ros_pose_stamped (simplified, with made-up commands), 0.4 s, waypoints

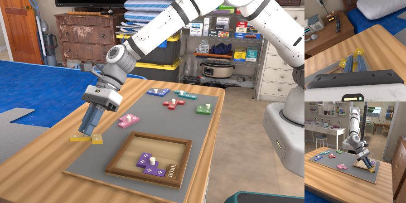R 739 290 109, 31 64 -70, 84 -53 -12, 14. Camera 475 838 462, 13 -90 -42, -99 -15 0
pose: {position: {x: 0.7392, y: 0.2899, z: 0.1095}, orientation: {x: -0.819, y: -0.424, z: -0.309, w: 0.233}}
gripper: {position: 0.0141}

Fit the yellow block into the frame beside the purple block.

pose: {position: {x: 0.7143, y: 0.2813, z: 0.1151}, orientation: {x: -0.894, y: -0.220, z: -0.341, w: 0.190}}
gripper: {position: 0.0001}
